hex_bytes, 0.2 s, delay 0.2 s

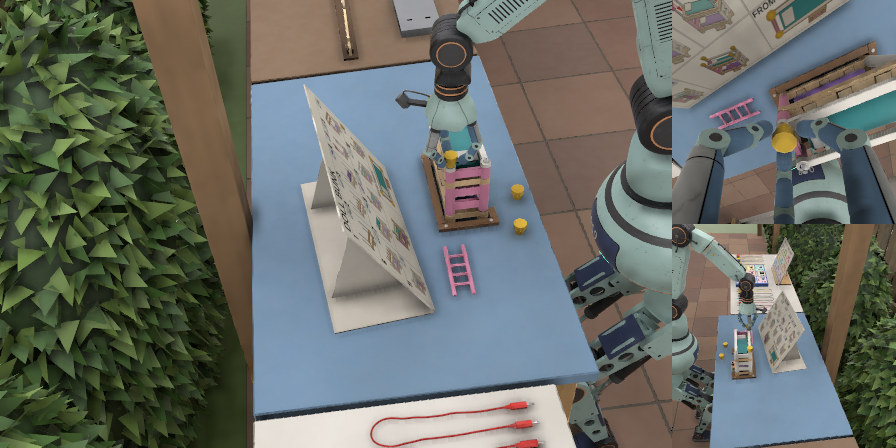R 123 983 1125, 0 100 0, 77 0 64, 29, tips 0 -22 146, 20 12 146, -19 12 147. Base. Camera 1164, -7 71 70, 100 10 0

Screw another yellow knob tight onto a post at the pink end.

8007F57F680880028AC6280080080080A7FF80D800800800800800800
